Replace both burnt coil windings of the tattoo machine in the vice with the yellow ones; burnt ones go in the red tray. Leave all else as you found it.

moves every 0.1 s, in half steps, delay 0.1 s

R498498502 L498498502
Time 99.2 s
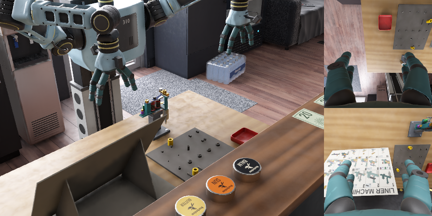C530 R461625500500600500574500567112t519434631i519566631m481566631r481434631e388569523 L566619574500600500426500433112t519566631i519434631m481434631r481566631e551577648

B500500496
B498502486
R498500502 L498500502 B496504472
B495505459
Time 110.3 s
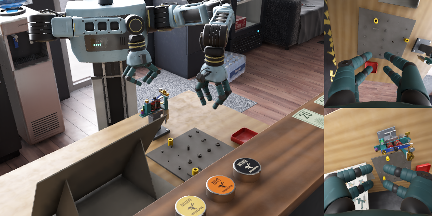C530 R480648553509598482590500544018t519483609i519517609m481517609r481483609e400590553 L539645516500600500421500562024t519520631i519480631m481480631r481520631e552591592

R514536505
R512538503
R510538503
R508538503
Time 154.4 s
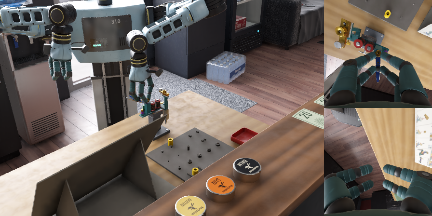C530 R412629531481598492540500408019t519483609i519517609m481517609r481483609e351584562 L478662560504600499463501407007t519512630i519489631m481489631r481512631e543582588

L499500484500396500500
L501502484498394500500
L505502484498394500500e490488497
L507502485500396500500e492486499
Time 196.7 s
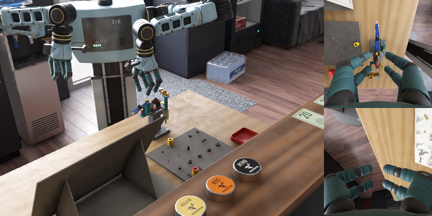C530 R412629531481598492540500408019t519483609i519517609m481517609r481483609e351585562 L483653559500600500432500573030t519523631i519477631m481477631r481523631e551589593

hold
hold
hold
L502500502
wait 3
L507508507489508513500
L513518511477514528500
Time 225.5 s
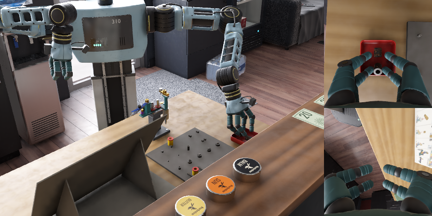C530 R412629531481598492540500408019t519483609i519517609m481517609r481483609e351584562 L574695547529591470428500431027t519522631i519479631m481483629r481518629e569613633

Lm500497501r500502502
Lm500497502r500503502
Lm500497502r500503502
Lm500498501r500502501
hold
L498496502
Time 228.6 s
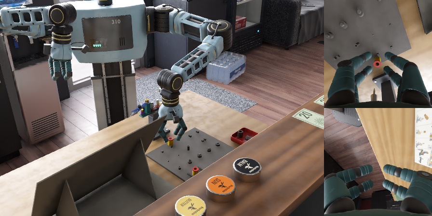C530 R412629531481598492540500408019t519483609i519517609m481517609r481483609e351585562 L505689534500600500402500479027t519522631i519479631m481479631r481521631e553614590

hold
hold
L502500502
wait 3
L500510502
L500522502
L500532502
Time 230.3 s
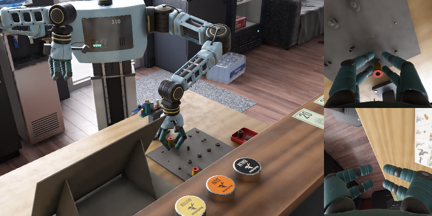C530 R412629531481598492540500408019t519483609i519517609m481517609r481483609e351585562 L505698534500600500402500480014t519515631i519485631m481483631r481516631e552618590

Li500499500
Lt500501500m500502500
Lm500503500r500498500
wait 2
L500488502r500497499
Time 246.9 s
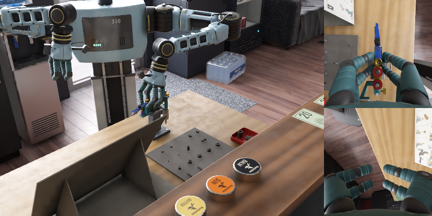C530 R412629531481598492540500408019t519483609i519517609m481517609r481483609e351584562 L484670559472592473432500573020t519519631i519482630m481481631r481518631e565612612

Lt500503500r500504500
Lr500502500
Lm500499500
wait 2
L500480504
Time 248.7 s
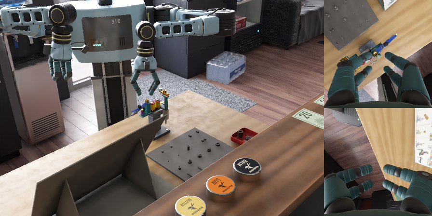C530 R412629531481598492540500408019t519483609i519517609m481517609r481483609e351584562 L480656562499599485404494472027t519522631i519479631m481479631r481521631e554603592

L483498490522374496500
L485500489515372493500
L487502487507372489500e452488458
L489504485501372486500e457486464
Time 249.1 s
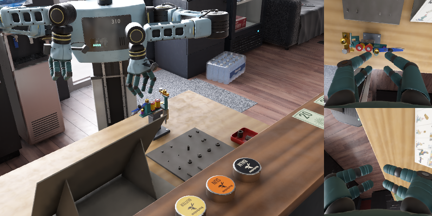C530 R412629531481598492540500408019t519483609i519517609m481517609r481483609e351584562 L478656560508600498446503416027t519522631i519479631m481479631r481521631e546602584

L493504483499372484500e457484468
L497504484498372482500e462490473
L502504482498372482500
L506504482499376484500
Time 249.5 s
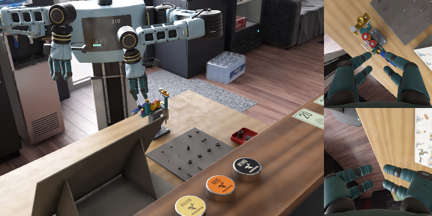C530 R412629531481598492540500408019t519483609i519517609m481517609r481483609e351584562 L477657557516598507514504401027t519522631i519479631m481479631r481521631e540600579

L509502485499386486500i500501500m500502500r500499500
L509502489499406488500t500498500i500504499m500504499r500496499
L509502493499430490500t499500500i500501500m500501500r500499500
L506500497499458494500t500498500i500503499m500503499r500497499
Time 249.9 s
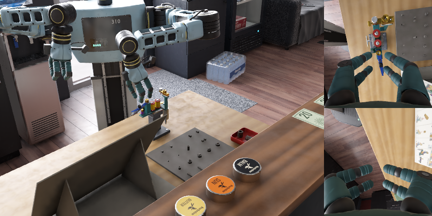C530 R412629531481598492540500408019t519483609i519517609m481517609r481483609e351584562 L479657555517597516565501424024t519521631i519481631m481481631r481519631e539600578

Lt500499500i500499500m500499500r500501500
hold
L500500502
hold
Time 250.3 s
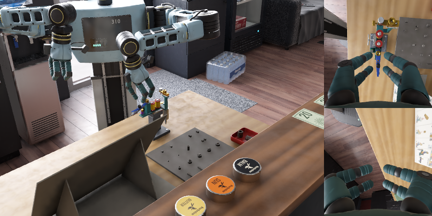C530 R412629531481598492540500408019t519483609i519517609m481517609r481483609e351584562 L479658554517597517572500430024t519520631i519480631m481480631r481520631e539600578

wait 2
L500512502
L500524502500498500500
L500534500
L500536500t500496500i500504500m500504500r500496500
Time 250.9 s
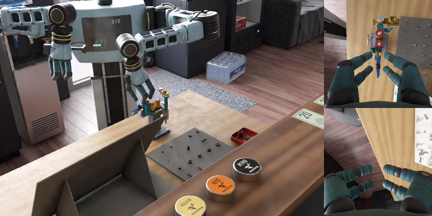C530 R412629531481598492540500408019t519483609i519517609m481517609r481483609e351584562 L479661554517597518572500431024t519520631i519480631m481480631r481520631e539601578

L500526500
Lt500496500m500504500
L500504502500500500500t500496500i500504500m500504500r500496500
Lt500496500i500504500m500504500r500496500
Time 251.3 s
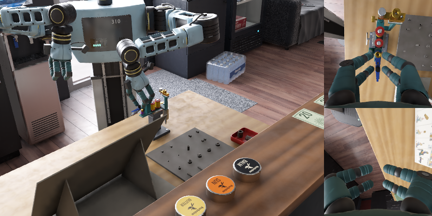C530 R412629531481598492540500408019t519483609i519517609m481517609r481483609e351584562 L479664554517597518572500431016t519516631i519484631m481484631r481517631e538603577

Lt500496500m500504500
Lt500501500i500504500m500504500r500496500
Lt500501500i500499500m500504500r500496500
Lm500499500r500496500
Lt500496499i500504499m500504499r500497499
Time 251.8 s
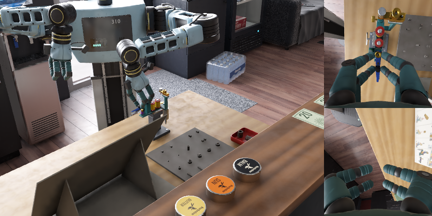C530 R412629531481598492540500408019t519483609i519517609m481517609r481483609e351584562 L479664554517597518572500431012t519515631i519486631m481487631r481513631e538603577

Lt500492497i500510496m500509496r500492496
Li500510497
Lt500494498r500492496
hold
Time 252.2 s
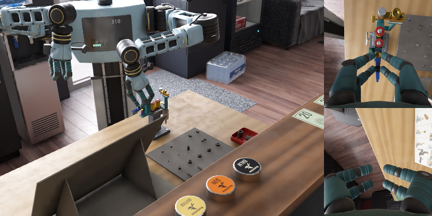C530 R412629531481598492540500408019t519483609i519517609m481517609r481483609e351584562 L479664554517597518572500431009t519513631i519487631m481488631r481512630e538603577

Lr500492497
Lt500494498i500509496m500509496
hold
Li500510496r500491497
Lm500509496r500491496
Lt500493497
L502498504496500502500i500510496m500510496r500490496
L502496504491500507500
L504494504485494513500i500511496
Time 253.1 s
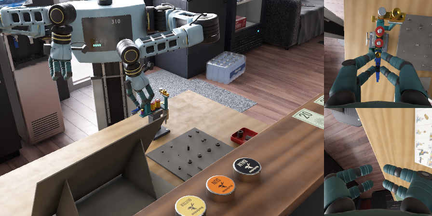C530 R412629531481598492540500408019t519483609i519517609m481517609r481483609e351584562 L479664554516597516572500431009t518513630i519488630m481489630r481511630e539603578

L506492503480484518500m500511496r500490496
L508492501480466516500t500492497i500512495
L510494499485448511500m500511495
L510496497492434505500r500489495
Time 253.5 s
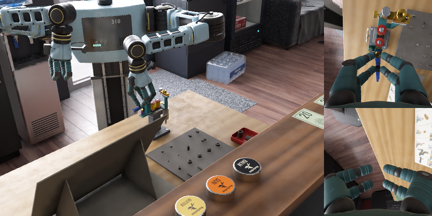C530 R412629531481598492540500408019t519483609i519517609m481517609r481483609e351584562 L480663554507599508579500439009t518512630i519487631m481489631r481512630e544603582

L512496497494426503500e519494518
L512496499496422502500
L512494499496422502500
L512496501496430502500
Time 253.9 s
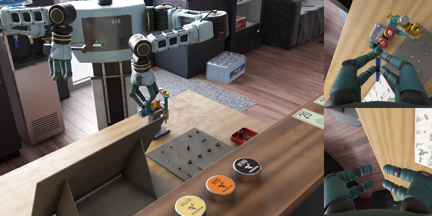C530 R412629531481598492540500408019t519483609i519517609m481517609r481483609e351584562 L482663553501600506598500481009t518512630i519487631m481489630r481511630e548602586

L510496501496442502500
L506498503498466500500
L500498502498494500500
L496498502498526500500
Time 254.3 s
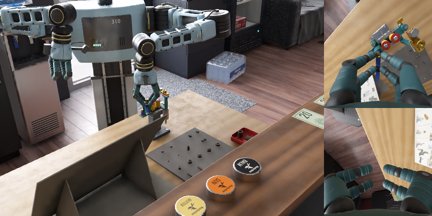C530 R412629531481598492540500408019t519483609i519517609m481517609r481483609e351584562 L483663553500600505600500505009t518512630i519487631m481489630r481511630e550602587

L492498503498552500500
L488498503500572500500
L486498505500584500500
L485498507500592500500
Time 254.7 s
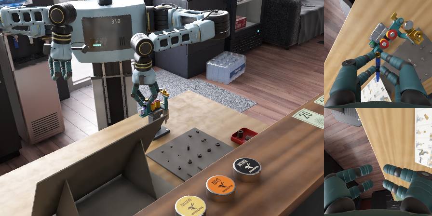C530 R412629531481598492540500408019t519483609i519517609m481517609r481483609e351584562 L482663553501600504597500477009t518512630i519487631m481489630r481511630e549602586

L485498511498594500500e491496491
L487498513498596500500i500513494r500489496
L487498513498596502500
L489498515500596502500
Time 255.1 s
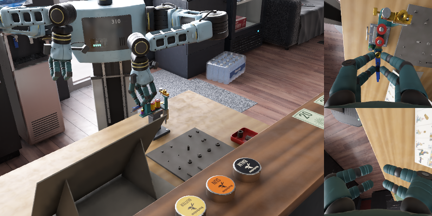C530 R412629531481598492540500408019t519483609i519517609m481517609r481483609e351585562 L479663555503600502568500427009t518512630i519488630m481489630r481511630e547602585

L491496515500596502500
L493496515500596502500
L495498516498596500500
L496498518498596500500
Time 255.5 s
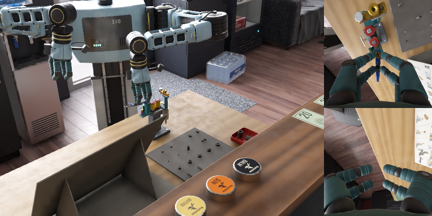C530 R412629531481598492540500408019t519483609i519517609m481517609r481483609e351585562 L478662557503600501521500402008t518512630i519488630m481489630r481512631e547603585

L498498518500596500500e506500505
L500498518500596502500e509500509
L502498518500596502500e511498511
L505498516500596500500e513498511
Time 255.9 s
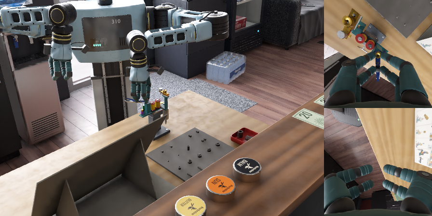C530 R412629531481598492540500408019t519483609i519517609m481517609r481483609e351584562 L478662559502600499468500405008t518512630i519488630m481489630r481512631e549603586

L507498517500596500500
L509498515500594500500
L509500513500590500500
L509500511500578500500
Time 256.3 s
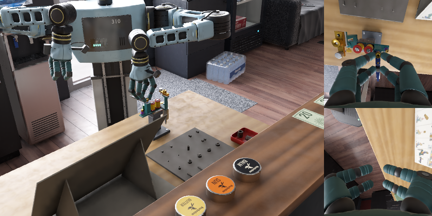C530 R412629531481598492540500408019t519483609i519517609m481517609r481483609e351584562 L479662561502600498429500430008t518512630i519488630m481489630r481512631e550603587

L507500509500562500500
L505498507500542500500
hold
hold
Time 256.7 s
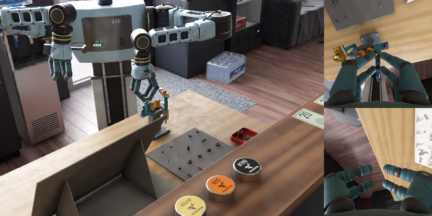C530 R412629531481598492540500408019t519483609i519517609m481517609r481483609e351584562 L481662562501600498409500458008t518512630i519488630m481489630r481512631e552604589

hold
hold
hold
L502500504500512500500
L504500504500528500500
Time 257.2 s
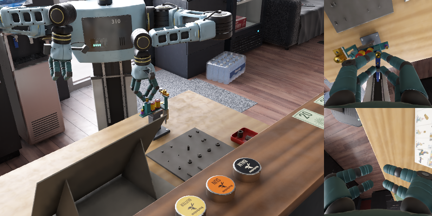C530 R412629531481598492540500408019t519483609i519517609m481517609r481483609e351584562 L481662562501600498408500460008t518512630i519488630m481489630r481512631e552604589

L507500507500550500500
L509498507498570500500
L514498505498586500500e511498515
L516498503498596500500
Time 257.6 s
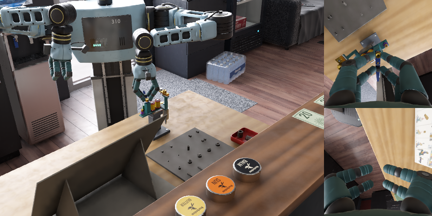C530 R412629531481598492540500408019t519483609i519517609m481517609r481483609e351584562 L482662562500600497400500493008t518512630i519488630m481489630r481512631e554604591

L516498501498596500500
L514500499498592500500
L512500499496582502500
L510500499496572502500
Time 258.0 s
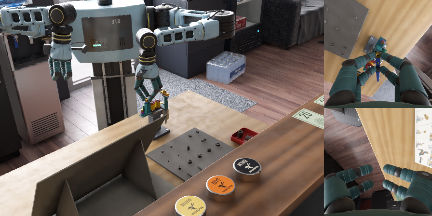C530 R412629531481598492540500408019t519483609i519517609m481517609r481483609e351584562 L484662562498600496410500543008t518512630i519488630m481489630r481512631e556605594

L510500499494556503500
L508500499492540505500i499514494m499510496r499489495
L506500501491530507500
L504500500493524505500
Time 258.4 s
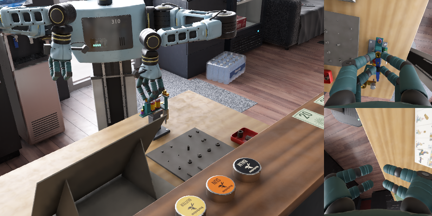C530 R412629531481598492540500408019t519483609i519517609m481517609r481483609e351584562 L486663561494600493425500566008t518512630i519488630m481489630r481512631e558606598

L504500500496522504500
L502500500498518502500
L502502500500514500500
L502502502500510500500
